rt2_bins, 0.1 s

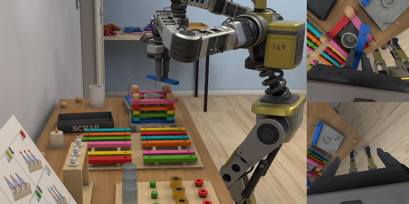R 402 -30 243, 0 0 -100, 0 -100 0, 110. L 295 305 174, 0 1 -100, -32 -95 0, 21. Base. Camera -416 1614 509, 48 -83 -28, -87 -50 1

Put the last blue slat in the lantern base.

0 128 128 128 128 128 128 0 138 113 128 127 128 116 255 128 128 128
